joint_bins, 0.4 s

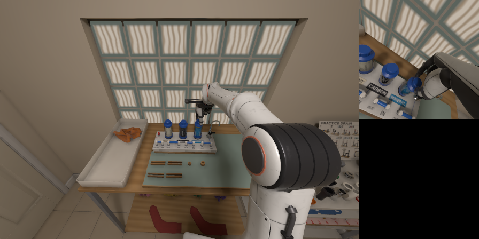R joints -14 17 88 -16 44 -4, 721 176 203, 1 0 -100, 99 17 1, 15, tips 10 41 177, 30 91 179, 9 63 99, -14 58 88, -31 58 79. Torso joints 494. Base. Camera 28 174 697, 80 16 -58, 19 -98 0

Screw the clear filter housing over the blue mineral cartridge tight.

128 128 128 128 128 128 34 130 119 130 124 137 130 128 128 128 128 128 128 128 128 129 128 128 128 128
